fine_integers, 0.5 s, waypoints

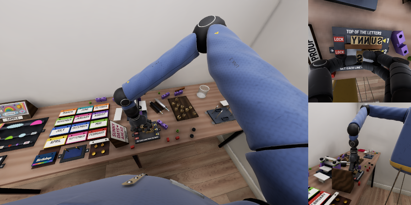R 469 156 64, 8 -16 -98, 37 -91 18, 12, tips 0 -18 158, 15 16 160, -15 16 160. Base. Camera 134 13 756, 66 12 -74, 18 -98 0
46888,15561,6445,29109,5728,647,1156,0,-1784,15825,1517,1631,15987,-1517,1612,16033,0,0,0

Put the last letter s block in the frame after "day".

46922,15323,3813,29109,5728,692,0,0,-1497,15658,1517,1434,15909,-1517,1346,15903,3,-3,-1
